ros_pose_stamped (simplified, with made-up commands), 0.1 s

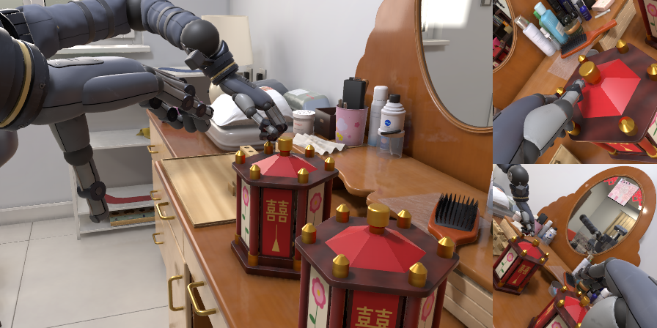R 401 -330 323, 33 37 -86, 58 64 50, 96, tips 15 -12 123, 21 106 124, 4 106 125, -13 107 122, -28 104 102. L 545 142 196, 0 0 -100, -96 26 0, 0, tips 64 -96 80, 22 -69 99, 5 -71 104, -13 -66 99, -31 -59 85. Base. Camera 464 -749 462, 7 94 -32, 100 -7 1
right_pose: {position: {x: 0.4008, y: -0.3300, z: 0.3228}, orientation: {x: 0.346, y: 0.901, z: 0.243, w: 0.092}}
right_gripper: {position: 0.0960}
right_thumb: {thumb_x: 0.0150, thumb_y: -0.0121, thumb_z: 0.1231}
right_index: {index_x: 0.0211, index_y: 0.1057, index_z: 0.1242}
right_middle: {middle_x: 0.0040, middle_y: 0.1063, middle_z: 0.1253}
right_ring: {ring_x: -0.0125, ring_y: 0.1067, ring_z: 0.1216}
right_little: {little_x: -0.0281, little_y: 0.1044, little_z: 0.1022}
left_pose: {position: {x: 0.5446, y: 0.1422, z: 0.1964}, orientation: {x: -0.607, y: 0.795, z: -0.002, w: 0.001}}
left_gripper: {position: 0.0000}
left_thumb: {thumb_x: 0.0644, thumb_y: -0.0955, thumb_z: 0.0795}
left_index: {index_x: 0.0223, index_y: -0.0686, index_z: 0.0992}
left_middle: {middle_x: 0.0054, middle_y: -0.0707, middle_z: 0.1041}
left_ring: {ring_x: -0.0128, ring_y: -0.0658, ring_z: 0.0989}
left_little: {little_x: -0.0305, little_y: -0.0590, little_z: 0.0848}
base: {forward: 0.0000, left: 0.0000, turn_left: 0.000}

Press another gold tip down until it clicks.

right_pose: {position: {x: 0.4008, y: -0.3304, z: 0.3222}, orientation: {x: 0.346, y: 0.901, z: 0.243, w: 0.093}}
right_thumb: {thumb_x: 0.0149, thumb_y: -0.0120, thumb_z: 0.1231}
left_pose: {position: {x: 0.5433, y: 0.1421, z: 0.1785}, orientation: {x: -0.607, y: 0.795, z: 0.000, w: -0.001}}
left_thumb: {thumb_x: 0.0647, thumb_y: -0.0954, thumb_z: 0.0795}
left_middle: {middle_x: 0.0054, middle_y: -0.0708, middle_z: 0.1041}
left_ring: {ring_x: -0.0121, ring_y: -0.0655, ring_z: 0.0988}
left_little: {little_x: -0.0307, little_y: -0.0594, little_z: 0.0849}
